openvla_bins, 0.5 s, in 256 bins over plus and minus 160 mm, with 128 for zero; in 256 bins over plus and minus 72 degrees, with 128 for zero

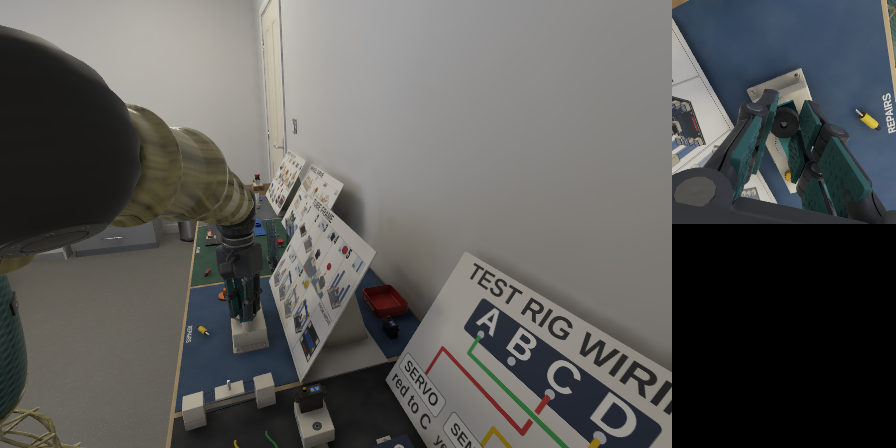R -200 182 734, 0 94 33, -94 -11 31, 22. Camera 520, 1 -94 -34

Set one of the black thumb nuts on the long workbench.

128 128 128 127 128 129 78
